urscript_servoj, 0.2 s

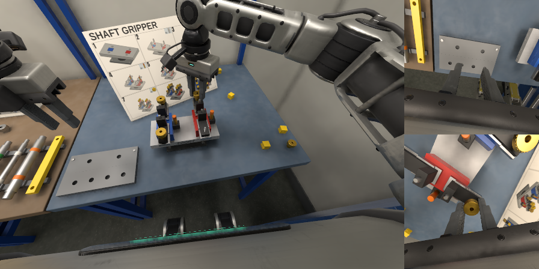R joints 89 16 -82 82 87 -97 104, 476 -28 138, 1 0 -100, 61 80 1, 26. L joints 100 72 -84 124 -78 101 -126, 344 284 187, 0 0 -100, 2 -100 0, 36. Torso joints 380. Base. Head -6 54. Camera 113 -7 423, 58 -6 -81, -10 -100 0
servoj([1.5480, 0.2708, -1.4274, 1.4336, 1.5246, -1.6968, 1.8086]) # right
rq_move(195) # right
servoj([1.7483, 1.2515, -1.4633, 2.1597, -1.3686, 1.7658, -2.1924]) # left
rq_move(172) # left
set_torso([0.380])
set_base([0.000, 0.000, 0.0000])
set_head([-0.0998, 0.9490])

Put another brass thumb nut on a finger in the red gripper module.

servoj([1.5440, 0.2754, -1.4297, 1.4373, 1.5286, -1.6884, 2.3230]) # right
rq_move(255) # right
servoj([1.7459, 1.2525, -1.4652, 2.1612, -1.3716, 1.7625, -2.1927]) # left
set_torso([0.381])
set_base([0.000, 0.000, 0.0002])
set_head([-0.1002, 0.9462])
